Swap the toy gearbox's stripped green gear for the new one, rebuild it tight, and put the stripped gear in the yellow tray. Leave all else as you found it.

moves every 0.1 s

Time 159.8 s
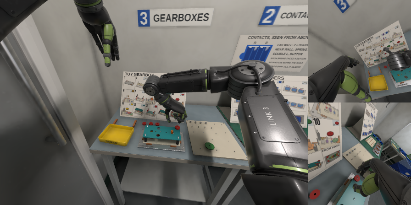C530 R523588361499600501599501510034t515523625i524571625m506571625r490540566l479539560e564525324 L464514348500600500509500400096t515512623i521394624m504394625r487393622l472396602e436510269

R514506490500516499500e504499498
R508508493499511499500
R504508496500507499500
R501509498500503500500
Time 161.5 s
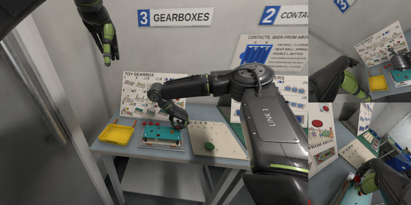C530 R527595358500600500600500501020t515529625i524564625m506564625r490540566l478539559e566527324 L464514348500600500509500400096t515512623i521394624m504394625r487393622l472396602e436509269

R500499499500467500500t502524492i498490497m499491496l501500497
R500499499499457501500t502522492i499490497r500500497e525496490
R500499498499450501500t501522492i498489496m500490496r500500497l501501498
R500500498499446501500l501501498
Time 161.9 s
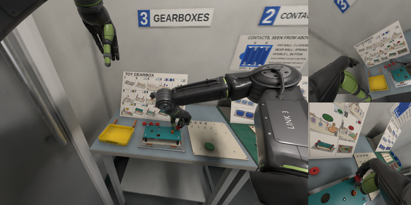C530 R527596358500600500581500558016t516532624i524563625m505563624r490540562l479540556e577526320 L464514348500600500509500400096t515512623i521394624m504394625r487393622l472396602e436510269

R500501498499445501500r500500497l500500498e552529483
R499501498499446501500l500500498
R499501498499446501500t500521492r500501497l500500498
R499501498499448501500
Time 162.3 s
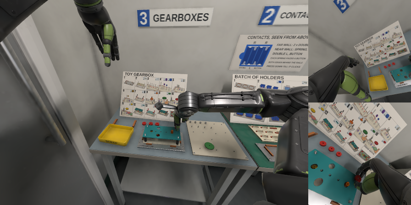C530 R527595358500600500512500599016t516532624i523563625m506563624r490540559l479540553e598538311 L464514348500600500509500400096t515512623i521394624m504394625r487393622l472396602e436510269

R499502498498449501500i499489497r500501498l500501498
R499502498498452501500
R499502498498456501500t500522492r499501498
R499502498498458501500
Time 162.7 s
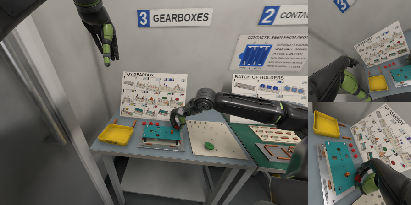C530 R528595358501600500438500579016t515531624i524562625m506563624r490542556l478541551e609549303 L464514348500600500509500400096t515512623i521394624m504394625r487393622l472396602e435510269

R499502498498458501500
R499502498498457502500
R499502499498456502500
R499501499498454501500e486503518
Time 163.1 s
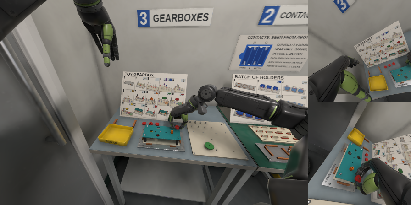C530 R528595359500600501403500526016t515531624i524562625m506562624r490542556l478541551e608550304 L464514348500600500509500400096t515512623i521394624m504394625r487393622l472396602e435510269

R499501499498451501500
R499501499497448501500
R499500499498446500500
R499500499498445500500e459494532
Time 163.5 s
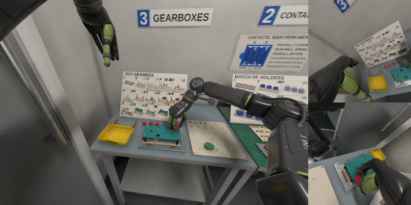C530 R528595358500600501409501460016t515531624i524562625m506562624r490542556l478541551e597550315 L464514348500600500509500400096t515512623i521394624m504394625r487393622l472396602e435510269

R499500500498445501500
R499499500498445500500e453491527
R499499500498445500500
R498498500498446499500
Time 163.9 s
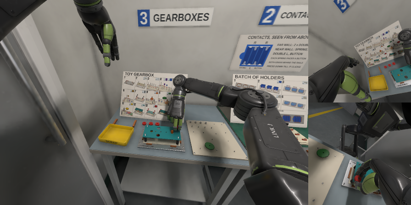C530 R528595359499600501468501405016t515531624i524562625m506563624r490542556l478541551e579547326 L464514348500600500509500400096t515512623i521394624m504394625r487393622l472396602e436510269

R498498499498454499500e466490511
R499498499499475499500
R499498498499492499500
hold
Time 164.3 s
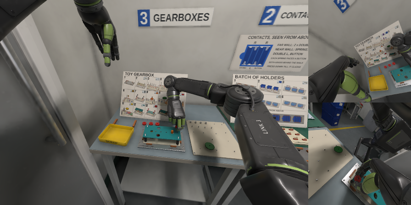C530 R528595358500600500510500401016t515531624i524562625m506563624r490542556l478541551e571544329 L464514348500600500509500400096t515512623i521394624m504394625r487393622l472396602e436509269

R499499499500500500500
hold
hold
R499498498500507500500t500514496i499493498m500494498r500501500
R499499498500516500500t500503499i500498499m500498499r500501500
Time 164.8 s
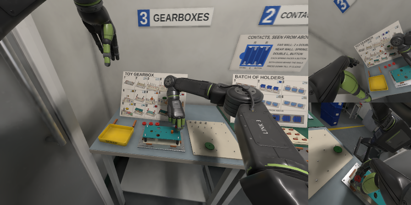C530 R528595358500600500506500400016t515531624i524562625m506563624r490542556l478541551e571544328 L464514347500600500509500400096t515512623i521394624m504394625r487393622l472396602e436509269

R499499498501531500500t500499500i500502500m500501500r500499500e518501494
R499499498501545499500t500497500i500504500m500503500r500499500
R499499498501551499500t500496500i500505500m500505500
R499499498501552500500e541503479
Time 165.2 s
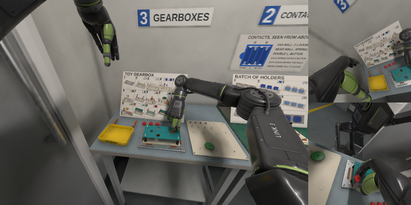C530 R528595358501600500449500414024t515527624i524566625m506566625r490541556l478541551e582546324 L464514348500600500509500400096t515512623i521394624m504394625r487393622l472396602e436509268

R499498498501553500500m500501500
R499498497501553499500t500498500r500500501l500499501
R499499497501553499500i499501500m500500501r500499502l500499504e539506469
R499499498502553500500
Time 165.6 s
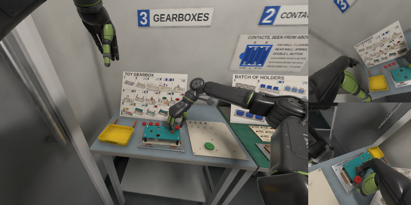C530 R527595358501600499403501477028t515525624i524568625m506568625r490541558l478540553e600547312 L464514348500600500509500400096t515512623i521394624m504394625r487393622l472396602e435510269

R499499499502549500500m500501500r500501504
R499499499501546499500r500500504l501500502
R499499499501544499500
R499499499502543499500r500500502l500500502
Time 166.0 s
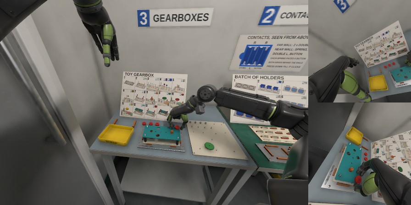C530 R527595358501600499408501538029t515525624i523569625m506569625r490541562l478540556e609551303 L464514348500600500509500400096t515512623i521394624m504394625r487393622l472396602e435510269

R499499499501543499500r500500502l500500502e504498495
R500499500501544500500r500500502
R500498500502545499500r500500502
R500498500502548499500r500500502l501500501e482492519
